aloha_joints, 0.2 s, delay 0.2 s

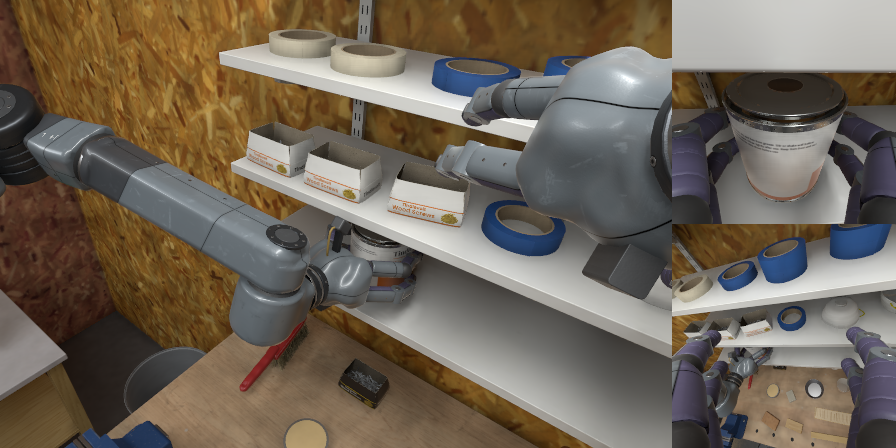R joints 2 82 63 112 -82 96 -63, 452 -401 1660, 83 17 -53, 4 -97 -24, 151, tips 22 -87 176, 22 87 176, -22 87 176, -22 -87 176. L joints 111 12 -101 104 -150 75 8, 681 -182 1364, 95 -20 -24, -20 -98 0, 96, tips 22 58 176, 22 -57 176, -22 -58 176, -22 58 176. Torso joints 837. Camera 134 -375 1800, 74 39 -55, 48 -87 4
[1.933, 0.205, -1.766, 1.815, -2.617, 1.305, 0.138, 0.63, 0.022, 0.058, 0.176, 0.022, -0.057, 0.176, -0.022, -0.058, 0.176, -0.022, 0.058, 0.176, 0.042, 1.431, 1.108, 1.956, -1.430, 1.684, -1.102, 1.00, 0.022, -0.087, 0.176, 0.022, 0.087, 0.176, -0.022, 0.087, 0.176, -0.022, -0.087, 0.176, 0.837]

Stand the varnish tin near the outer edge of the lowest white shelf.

[1.963, 0.362, -1.812, 1.938, -2.632, 1.285, 0.154, 0.54, 0.022, 0.032, 0.174, 0.022, -0.020, 0.171, -0.022, -0.021, 0.171, -0.022, 0.020, 0.171, 0.043, 1.426, 1.110, 1.960, -1.432, 1.688, -1.102, 1.00, 0.022, -0.087, 0.176, 0.022, 0.087, 0.176, -0.022, 0.087, 0.176, -0.022, -0.087, 0.176, 0.838]
